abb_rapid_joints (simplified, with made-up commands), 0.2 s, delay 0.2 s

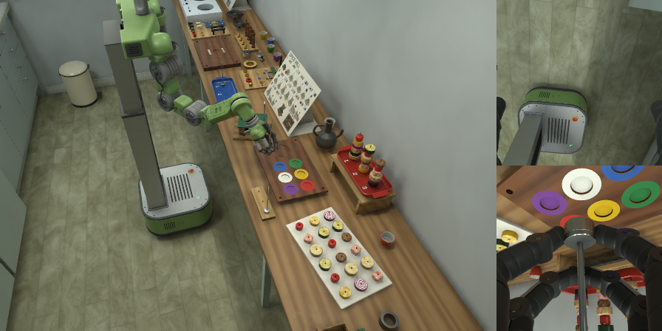R joints 54 -2 77 55 50 -117 -66, 448 -622 1044, 47 -33 -82, 57 82 0, 18, tips 18 -16 147, 18 18 147, -18 6 143, -18 -6 143. L joints 89 27 57 22 130 135 -133, 95 749 934, 0 0 -100, 100 10 0, 126, tips 18 74 147, 18 -74 147, -18 -74 147, -18 74 147. Torso joints 680. Base. Camera 4 -1731 2141, 20 67 -71, 96 -29 0
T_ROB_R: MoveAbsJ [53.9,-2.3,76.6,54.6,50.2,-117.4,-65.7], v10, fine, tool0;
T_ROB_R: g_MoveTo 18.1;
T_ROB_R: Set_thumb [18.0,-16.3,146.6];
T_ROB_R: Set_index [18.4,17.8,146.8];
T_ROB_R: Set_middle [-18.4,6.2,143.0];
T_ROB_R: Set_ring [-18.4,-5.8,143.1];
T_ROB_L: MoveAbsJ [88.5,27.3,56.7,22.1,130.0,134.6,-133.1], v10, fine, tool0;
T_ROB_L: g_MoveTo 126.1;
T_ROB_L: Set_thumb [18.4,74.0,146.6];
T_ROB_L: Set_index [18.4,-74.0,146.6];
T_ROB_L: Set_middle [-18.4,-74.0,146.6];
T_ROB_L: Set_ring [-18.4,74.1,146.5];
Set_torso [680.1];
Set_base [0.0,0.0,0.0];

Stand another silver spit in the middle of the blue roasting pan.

T_ROB_R: MoveAbsJ [46.6,-5.2,86.4,52.7,64.0,-128.6,-66.3], v300, fine, tool0;
T_ROB_R: g_MoveTo 3.2;
T_ROB_R: Set_thumb [18.0,-4.2,141.7];
T_ROB_R: Set_index [18.4,-1.0,139.9];
T_ROB_R: Set_middle [-18.4,0.5,140.3];
T_ROB_R: Set_ring [-18.4,0.9,140.2];
T_ROB_L: MoveAbsJ [88.5,27.4,56.7,22.0,130.0,134.6,-133.1], v10, fine, tool0;
